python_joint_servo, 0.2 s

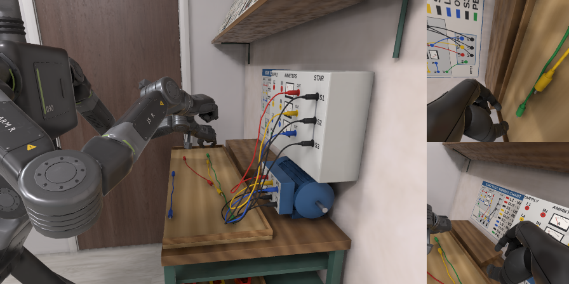R joints 55 36 -56 117 45 -46 43, 469 25 253, 20 55 -81, 73 47 50, 14, tips 15 26 125, 16 68 125, 7 43 74, -10 40 66, -22 39 60. L joints 19 29 -17 100 -15 -77 4, 515 409 64, 5 69 -73, -100 0 -7, 11, tips 15 -28 125, 15 -65 125, 6 -44 74, -10 -40 66, -21 -39 60. Torso joints 368. Base. Camera 415 -754 418, 11 96 -28, 99 -11 -1
right.servo_j([0.963, 0.620, -0.978, 2.044, 0.777, -0.807, 0.751])
right.gripper.move(0.014)
right.move_thumb(0.015, 0.026, 0.125)
right.move_index(0.016, 0.068, 0.125)
right.move_middle(0.007, 0.043, 0.074)
right.move_ring(-0.010, 0.040, 0.066)
right.move_little(-0.022, 0.039, 0.060)
left.servo_j([0.329, 0.513, -0.297, 1.744, -0.258, -1.348, 0.077])
left.gripper.move(0.011)
left.move_thumb(0.015, -0.028, 0.125)
left.move_index(0.015, -0.065, 0.125)
left.move_middle(0.006, -0.044, 0.074)
left.move_ring(-0.010, -0.040, 0.066)
left.move_little(-0.021, -0.039, 0.060)
torso.move(0.368)
base.move(0.000, 0.000, 0.000)

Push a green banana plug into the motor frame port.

right.servo_j([0.872, 0.559, -0.975, 2.085, 0.715, -0.893, 0.910])
right.move_index(0.015, 0.067, 0.125)
right.move_middle(0.007, 0.044, 0.074)
left.servo_j([0.331, 0.504, -0.288, 1.714, -0.254, -1.338, 0.091])
